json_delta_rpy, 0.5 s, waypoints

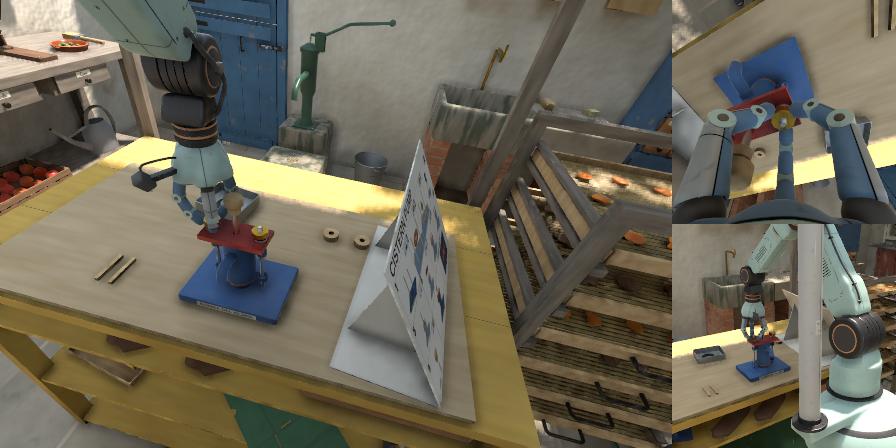R 469 64 181, 0 0 -100, 81 59 0, 23, tips 0 -20 145, 17 6 145, -16 12 145. Base. Camera 85 -206 547, 77 10 -63, 21 -97 11

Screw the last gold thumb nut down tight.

{"arm": {"position": {"x": -0.6, "y": 1.2, "z": 0.8}, "rotation": {"roll": -0.1, "pitch": 0.0, "yaw": -19.6}, "grip": 0.05, "thumb": {"thumb_x": 0.0, "thumb_y": 18.0, "thumb_z": -8.2}, "index": {"index_x": -24.4, "index_y": -5.5, "index_z": -12.7}, "middle": {"middle_x": 19.1, "middle_y": -19.6, "middle_z": -14.0}}, "base": {"forward": -0.1, "left": 0.0, "turn_left": 0.0}}
